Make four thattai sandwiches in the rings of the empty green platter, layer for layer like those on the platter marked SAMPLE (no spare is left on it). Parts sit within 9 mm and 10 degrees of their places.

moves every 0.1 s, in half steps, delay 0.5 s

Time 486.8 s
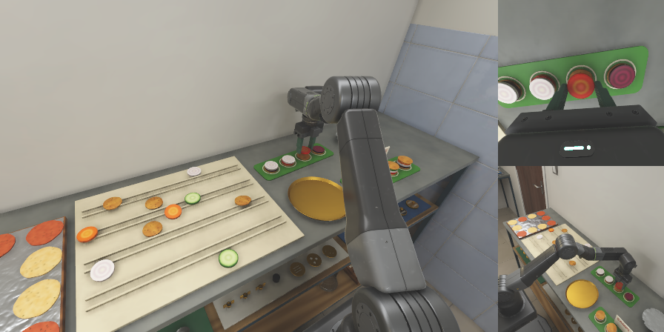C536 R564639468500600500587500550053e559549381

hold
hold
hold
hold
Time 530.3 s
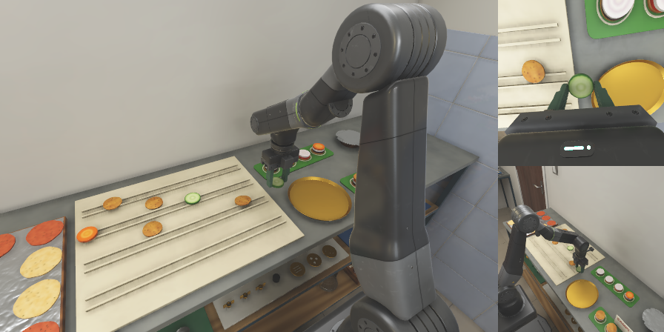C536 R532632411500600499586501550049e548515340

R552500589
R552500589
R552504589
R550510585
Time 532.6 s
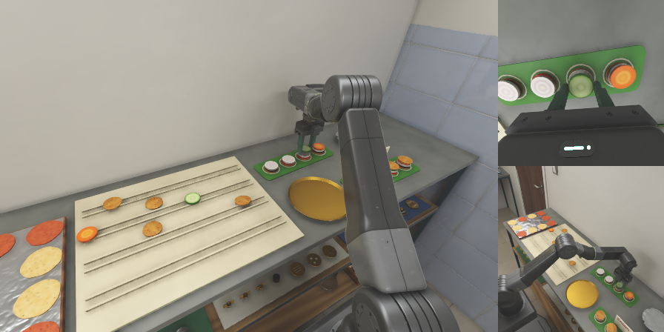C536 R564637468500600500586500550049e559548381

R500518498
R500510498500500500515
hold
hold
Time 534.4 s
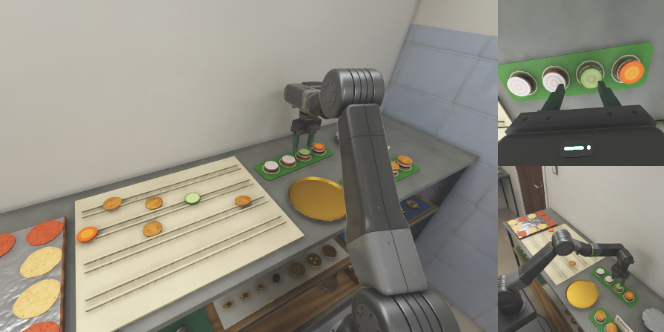C536 R556633462500600500586500550064e554540374

R411498437
R413498437
R413498437
R412496439
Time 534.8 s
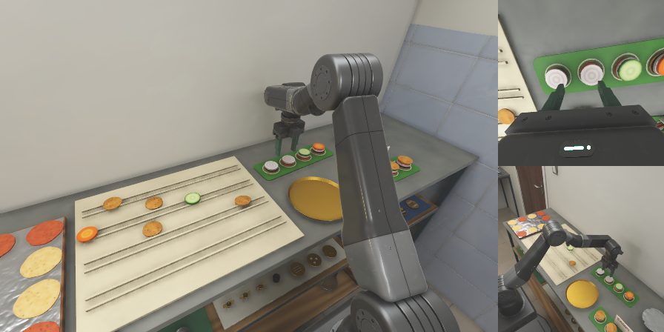C536 R539632450500600500586500550064e548534366

R412498439
R413498437
R413498437
R413500437
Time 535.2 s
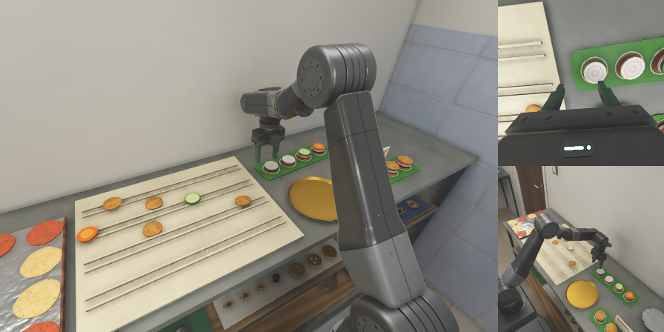C536 R517632435500600500587500550064e538528355

R414500439
R414502439
R414506439
R418510442
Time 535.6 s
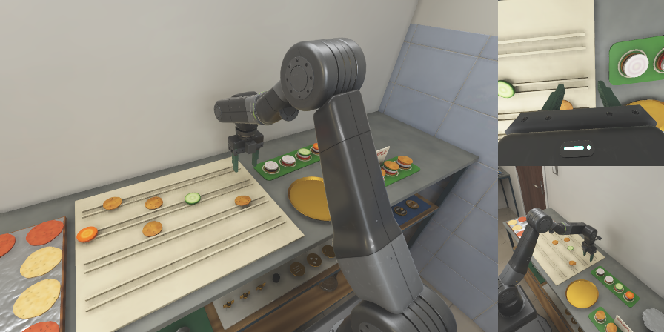C536 R498631421500600500587500550064e530526347

R425514447
R441516457
R456516466
R473514480
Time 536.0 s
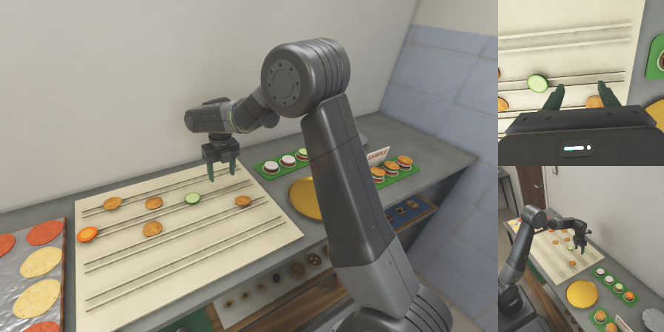C536 R479632408500600500587499550064e521526340

R486510488
hold
hold
R502498500
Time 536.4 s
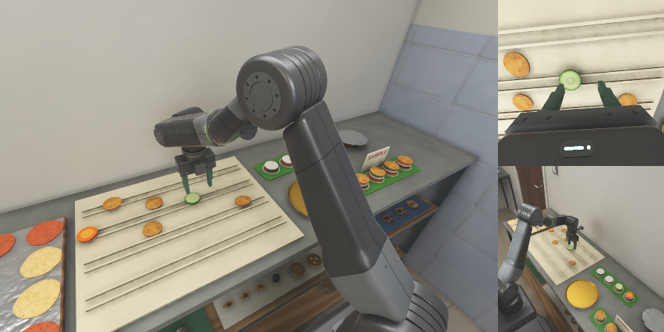C536 R463635397501600500587499550064e514529336

hold
hold
hold
R504498499
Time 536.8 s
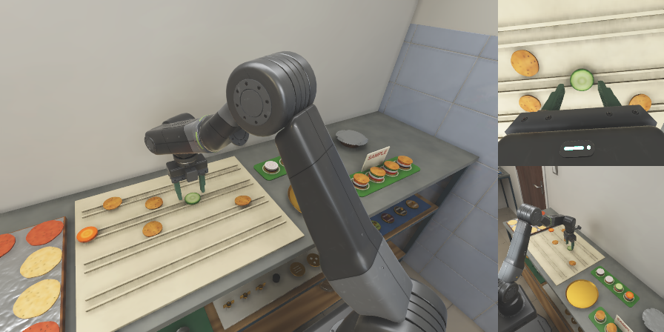C536 R460637395500600500587500550064e512530336

R504498501
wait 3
R504516499500500500497
R504530501
R502528502
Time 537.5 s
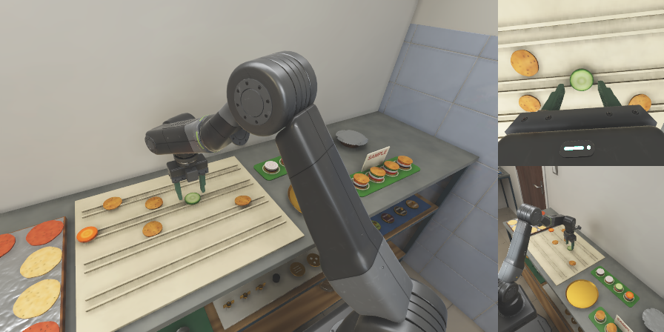C536 R460637395500600500586500550064e512530336

R502516500
R504508499
R504502499500500500497
hold
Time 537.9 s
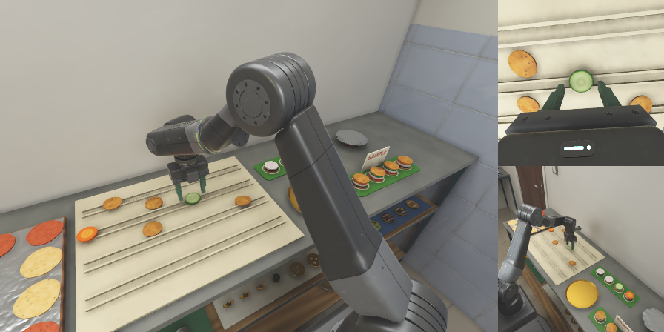C536 R461640395500600500586500550064e512530337

R502498498500500500497
hold
R502498500500500502497
hold
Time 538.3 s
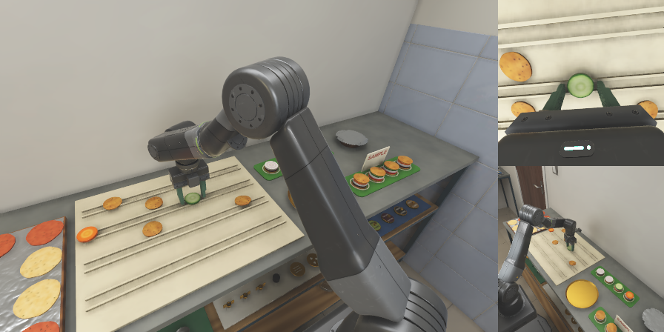C536 R461644396500600500586500550058e511532338

R502498500500500500497
hold
hold
R502492500500500500497
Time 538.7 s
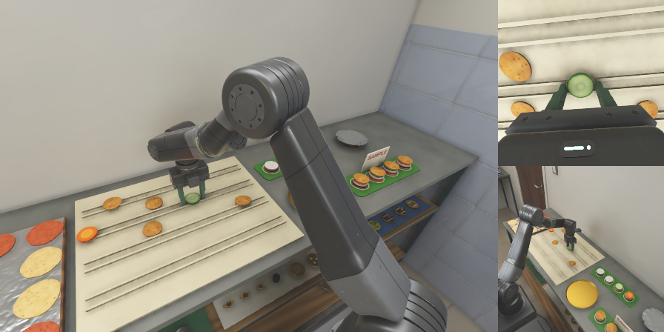C536 R461644396500600500586500550052e511532338

R504482499
R509468503
R515460508
R536458523
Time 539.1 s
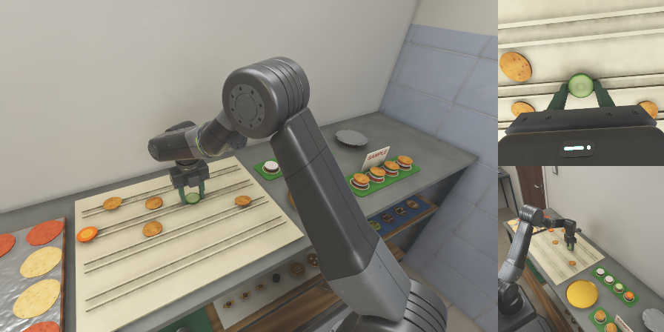C536 R461644396500600500586500550051e511532338

R557462540
R572474549
R581484554
R586490558
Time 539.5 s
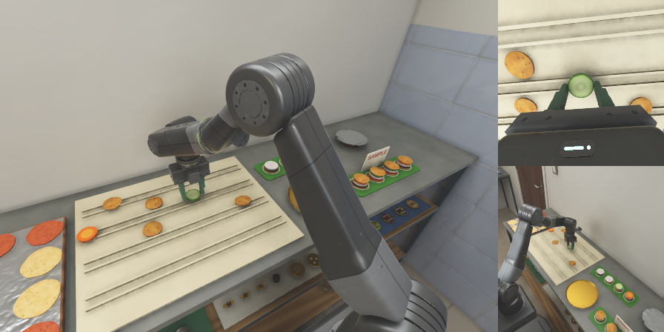C536 R462638397500600500586500550050e513530337

R586494558
R584498556
R584498556
R584500556
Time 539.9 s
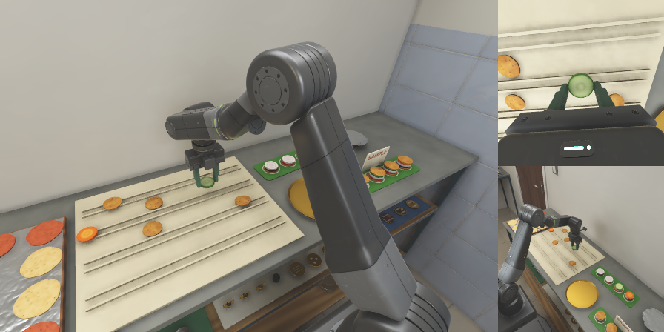C536 R476632407500600500586500550050e521526341

R584500556
R584498556
R584498558
R584498556
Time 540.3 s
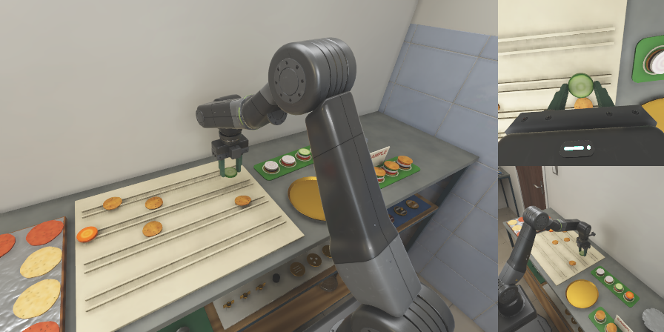C536 R495631420500600500586500550050e529526347

R582500556
R582502556
R584504556
R581508554
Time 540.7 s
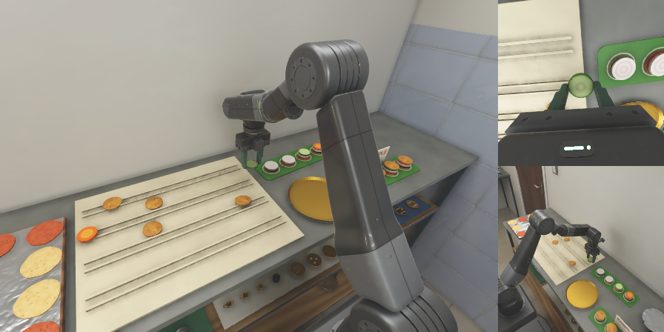C536 R513632433500600500586500550050e537528355

R575512551
R561516541
R545518529
R529514518
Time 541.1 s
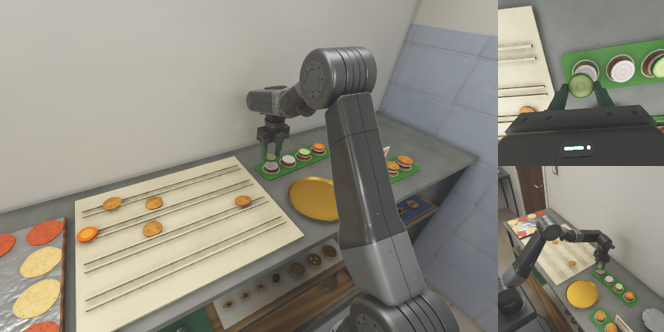C536 R531632445500600500586500550050e544532363

R515508508
R504502501
hold
R500498498
